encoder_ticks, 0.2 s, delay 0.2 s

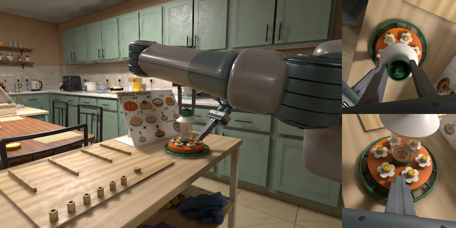R joints 82 41 -91 102 -80 42 -25, 639 -31 869, 15 70 -70, 98 -20 1, 0. L joints 101 17 -87 82 -81 97 -155, 654 42 1003, 0 0 -100, 65 76 0, 47. Torso joints 619. Base. Camera -90 626 1154, 82 -55 -17, -56 -83 0
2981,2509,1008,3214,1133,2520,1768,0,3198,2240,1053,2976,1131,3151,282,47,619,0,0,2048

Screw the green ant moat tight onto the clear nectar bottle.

2980,2506,1004,3210,1130,2523,1769,0,3199,2238,1049,2973,1133,3149,348,57,619,0,0,2048
